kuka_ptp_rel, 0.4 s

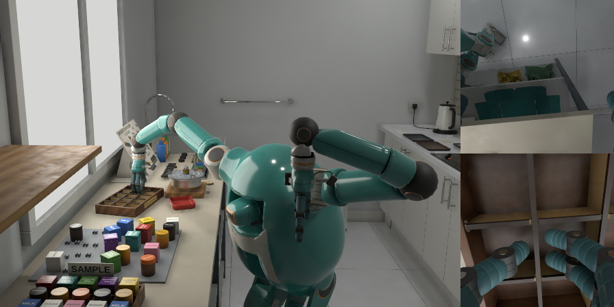R joints 68 120 -126 54 -14 63 63, 92 -813 40, 4 3 -100, 81 58 5, 14, tips 0 -16 146, 12 15 147, -12 15 146. L joints 127 117 -71 129 -53 110 88, 267 359 272, -1 0 -100, 76 65 0, 126, tips 0 75 145, 12 -74 147, -12 -74 147. Torso joints 441. Base. Camera 1132 1156 722, -61 -76 -23, -78 62 0

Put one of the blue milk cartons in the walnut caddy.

R: PTP_REL {A1 -3.24, A2 4.90, A3 10.94, A4 -0.25, A5 -7.55, A6 6.28, A7 3.76}
R: GRIP(56.8)
R: SET_thumb({thumb_x 0.0, thumb_y -16.9, thumb_z 0.2})
R: SET_index({index_x 0.0, index_y 17.1, index_z 0.5})
R: SET_middle({middle_x 0.0, middle_y 16.7, middle_z 1.0})
